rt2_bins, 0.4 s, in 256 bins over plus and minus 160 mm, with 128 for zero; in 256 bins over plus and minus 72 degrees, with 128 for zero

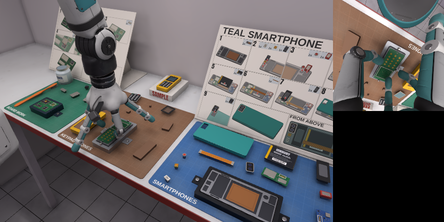R 426 -106 38, 0 0 -100, 67 74 1, 47, tips 0 -31 133, 112 -36 130, 18 26 133, -19 26 133, -110 -35 132. Camera -36 -399 472, 78 22 -58, 26 -96 -1

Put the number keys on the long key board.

0 156 120 128 128 128 67 184 128 129 127 125 128 130 127 126 127 129 126 127 132 129 132
